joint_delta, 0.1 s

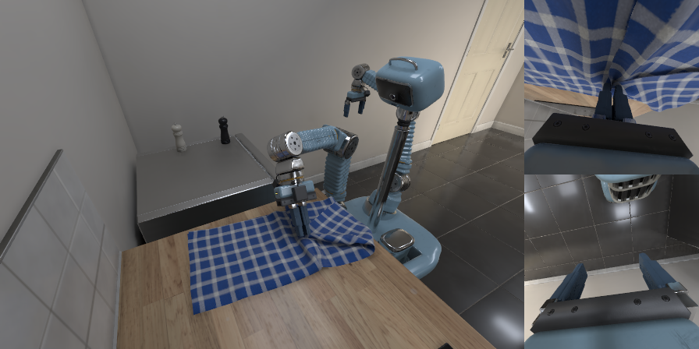R joints -12 12 16 64 -23 113 21, 424 -202 931, 0 0 -100, 0 100 0, 94. L joints 75 -20 -32 76 -38 83 62, -218 547 942, -61 9 -78, -14 -99 0, 8. Torso joints 238. Camera -575 806 1405, 77 -33 -55, -41 -91 -4

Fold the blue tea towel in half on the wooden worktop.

L500500500501499500500492
